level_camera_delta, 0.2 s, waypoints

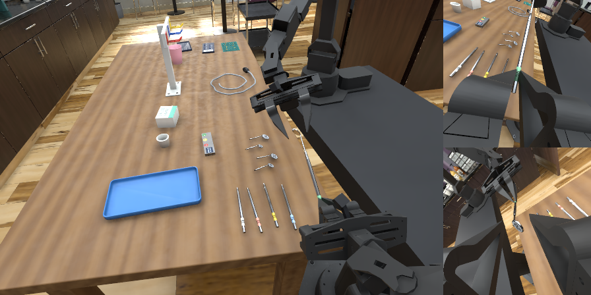R 130 325 425, 13 48 -87, -94 34 5, 37. L 155 391 288, -12 44 89, 99 -2 14, 5. Camera 1315, -5 64 76, 100 7 0

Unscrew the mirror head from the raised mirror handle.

R501500500507524457499 L500500500500500500496
